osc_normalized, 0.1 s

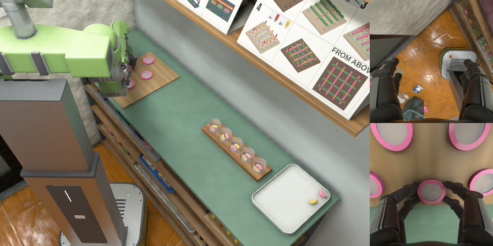R 597 -139 23, 0 0 -100, -64 76 0, 49, tips 19 -32 147, 18 33 147, -18 33 147, -18 -33 147. L 316 369 67, 0 0 -100, 0 -100 0, 126, tips 18 74 147, 18 -74 147, -18 -74 147, -18 74 147. Base. Camera -843 -508 1333, 63 3 -78, 2 -100 -1

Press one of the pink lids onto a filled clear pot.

[0.000, 0.000, 0.000, 0.000, 0.000, 0.000, 0.51, 0.000, 0.000, 0.000, 0.000, -0.002, -0.006, 0.000, 0.000, 0.000, 0.000, 0.002, -0.006, 0.000, 0.000, 0.000, 0.000, 0.000, 0.000, -1.00, 0.000, 0.000, 0.000, 0.000, 0.000, 0.000, 0.000, 0.000, 0.000, 0.000, 0.000, 0.000, 0.000, 0.000, 0.000]
